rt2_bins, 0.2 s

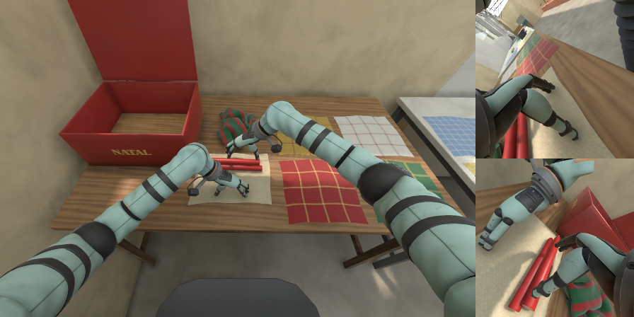R 545 -18 882, 0 0 -100, 13 99 0, 81, tips 13 -10 103, 18 89 104, 3 90 105. L 435 23 816, 0 0 -100, 0 100 0, 81, tips 12 11 103, 18 -88 105, 3 -90 105. Base. Head 0 46. Camera 122 0 1397, 63 0 -78, 0 -100 0

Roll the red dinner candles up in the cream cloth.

0 128 128 128 128 128 128 0 128 128 128 128 128 128 128 128 128 128 128 126 128 128 128 0 128 128 128 128 128 128 128 128 128 128 128 128 128 128
